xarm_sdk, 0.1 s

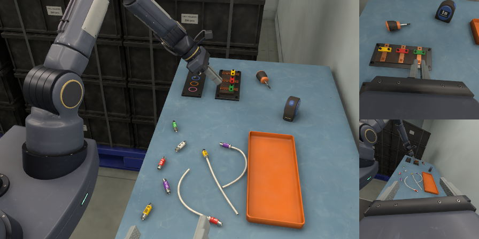R 447 -118 1033, -1 99 -16, 90 7 42, 110. L 393 645 852, 70 7 -71, 10 -100 0, 7. Camera 556 -427 1488, -22 77 -60, 96 27 -1
right.set_servo_cartesian([447.4, -118.2, 1033.4, 110.2, -63.1, 162.3])
right.set_gripper_position(850)
left.set_servo_cartesian([393.1, 645.1, 851.9, 179.7, -44.4, 5.9])
left.set_gripper_position(53)

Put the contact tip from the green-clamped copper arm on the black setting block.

right.set_servo_cartesian([447.4, -118.3, 1033.3, 110.1, -63.1, 162.4])
left.set_servo_cartesian([380.2, 643.1, 854.2, 179.7, -44.4, 5.8])
left.set_gripper_position(37)
